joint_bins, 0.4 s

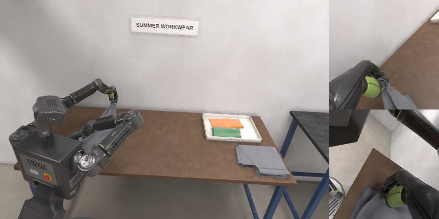R joints 115 20 -113 126 102 -24 -1, 271 74 113, 0 9 -100, -16 98 9, 0, tips 16 43 123, 22 57 125, 4 55 124, -12 52 121, -28 53 110. L joints 94 6 -65 47 56 -75 40, 699 37 242, 5 -14 -99, -100 0 -5, 0, tips 10 -53 117, 21 -56 125, 3 -59 126, -13 -51 122, -27 -53 109. Torso joints 337. Base. Camera -654 -829 1154, 81 28 -52, 35 -93 5

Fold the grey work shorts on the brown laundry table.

112 125 139 120 144 112 92 0 130 141 120 127 120 125 128 124 126 128 128 128 128 128 128 110 139 135 143 128 142 137 0 128 128 128 128 128 128 128 128 128 128 128 128 128 128 128 128 128 128 128
